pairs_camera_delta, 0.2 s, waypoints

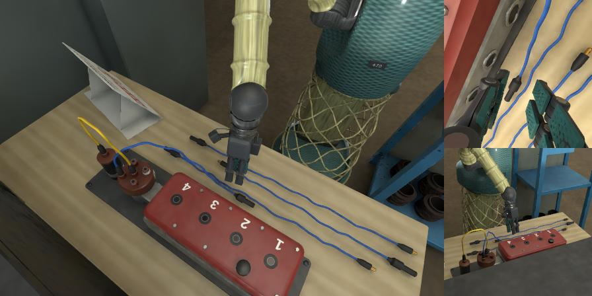R 42 70 686, -7 75 65, 32 -60 73, 35. Camera 1566, 1 -59 -81

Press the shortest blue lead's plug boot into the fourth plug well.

position x=+8 y=+24 z=+5 rotation rx=+0.1 ry=+5.4 rz=+2.3
